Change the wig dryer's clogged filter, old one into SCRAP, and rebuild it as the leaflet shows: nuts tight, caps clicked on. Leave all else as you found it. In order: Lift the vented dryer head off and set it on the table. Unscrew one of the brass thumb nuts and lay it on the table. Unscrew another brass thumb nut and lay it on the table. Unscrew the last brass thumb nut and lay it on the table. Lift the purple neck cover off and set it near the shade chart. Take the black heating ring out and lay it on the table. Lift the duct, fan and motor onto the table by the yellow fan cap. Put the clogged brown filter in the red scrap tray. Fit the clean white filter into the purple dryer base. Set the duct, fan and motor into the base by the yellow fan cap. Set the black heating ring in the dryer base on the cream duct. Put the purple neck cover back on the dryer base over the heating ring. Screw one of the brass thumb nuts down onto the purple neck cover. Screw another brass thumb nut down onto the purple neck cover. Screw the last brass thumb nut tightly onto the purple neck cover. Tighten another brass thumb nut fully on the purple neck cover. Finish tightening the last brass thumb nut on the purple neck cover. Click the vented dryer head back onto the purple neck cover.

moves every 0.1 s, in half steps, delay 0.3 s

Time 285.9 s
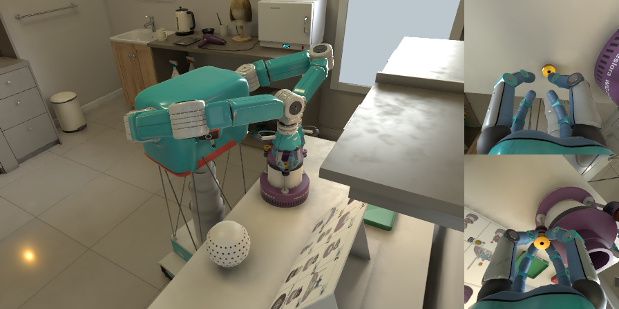C533 R530652465500600500567500575019t500484622i517500622m500516622r485500623e464592438 L547683530500600500532500405032t500522623i523500623m500477623r478500623e584606588

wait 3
R501496503500494500500t500510495i484500492m499485493r516500492
R501494503501484498500t500504498i493500497m500494497r507500497
R501494503501468498500t500499500i501500500m500501500r499500500
R501494503501448498500t500498500i502500500m500502500r498500500
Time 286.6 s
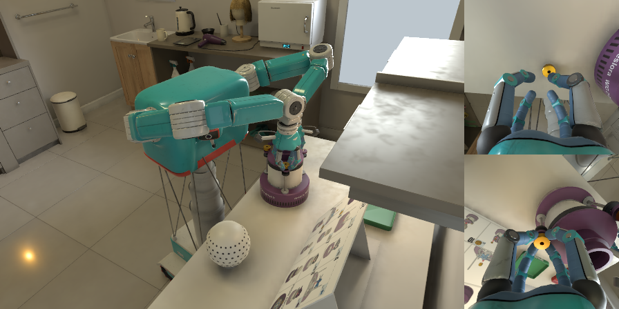C533 R530652465499600500565500576019t500484622i517500622m500516622r485500623e464592438 L547683530500600500532500405032t500522623i523500623m500477623r478500623e584606588

R501496503501420498500t500497500i502500500m500503500r497500500
R500496500500396500500t500498500i502500500m500503500r497500500
R500498500498384499500m500503500
R497498501499382497500i501500499
